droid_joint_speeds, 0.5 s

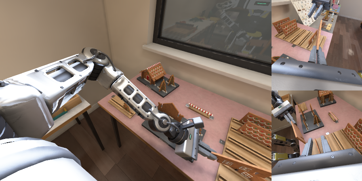R joints 35 80 -54 97 -42 52 -84, 426 -296 183, 28 77 -57, 94 -34 0, 28. L joints 80 24 -121 109 -40 -12 -73, 359 -107 148, 15 -90 -41, -99 -12 -11, 5. Torso joints 465. Base. Camera 112 43 564, 63 38 -68, 51 -86 0

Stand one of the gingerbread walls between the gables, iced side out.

[0.00, 0.00, 0.00, 0.00, 0.00, 0.00, 0.00, 0.74, 0.21, 0.28, -0.28, 0.56, 0.44, -0.90, -0.18, 1.00, 0.000, 0.000, 0.000, 0.000]
